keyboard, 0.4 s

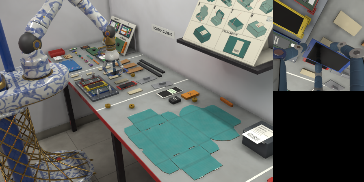R -191 729 1637, 0 100 -1, 86 0 51, 60, tips 0 -37 146, 33 19 146, -33 19 147. Base. Camera 808, -3 47 88, 100 7 0

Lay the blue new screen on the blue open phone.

> a54 r9 s66 k1 j2 x16
